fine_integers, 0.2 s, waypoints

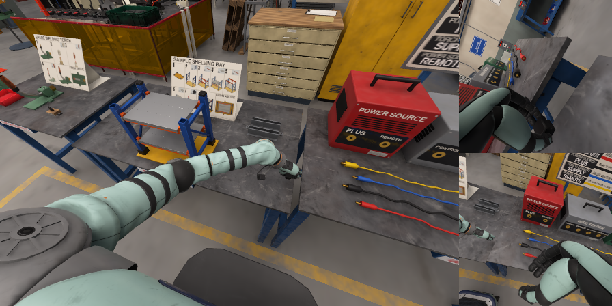R 304 -316 1206, -24 44 -86, 86 -31 -40, 24, tips 13 21 105, 18 58 105, 4 58 105. L 531 -71 793, 29 -11 -95, -2 99 -12, 21, tips 13 -21 104, 17 -55 105, 3 -54 105. Base. Head 19 46. Camera 118 25 1393, 58 23 -78, 33 -94 -3
30412,-31646,120598,-21864,-14308,-575,2399,1276,2103,10469,1761,5761,10530,389,5764,10515,53086,-7059,79294,-524,28441,-1639,2122,1263,-2074,10420,1704,-5473,10476,299,-5440,10494,0,0,0,3336,8003

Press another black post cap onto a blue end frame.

30421,-31687,120581,-21867,-14308,-577,2415,1266,2089,10394,1733,5767,10536,383,5834,10435,53061,-7084,79722,-513,28454,-1646,623,1365,-3553,10032,1684,-4609,10213,330,-4894,10313,2,2,2,3333,8002
